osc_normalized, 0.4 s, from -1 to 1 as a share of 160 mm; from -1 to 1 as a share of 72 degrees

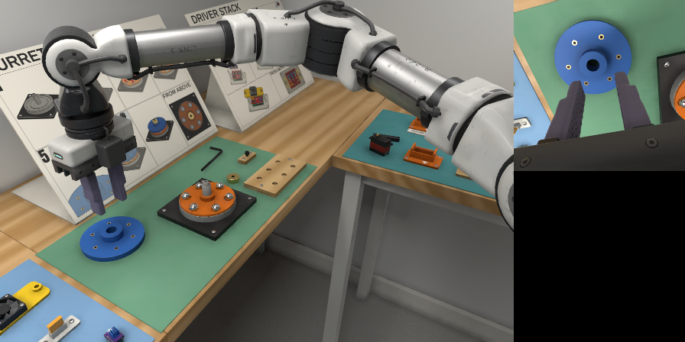R 791 148 80, 0 -1 -100, 4 -100 1, 32. Base. Camera 311 434 453, 48 -69 -53, -82 -57 0

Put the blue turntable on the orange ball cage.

[0.019, 0.030, -0.075, 0.000, 0.000, 0.000, 0.41, 0.000, 0.000, 0.000]
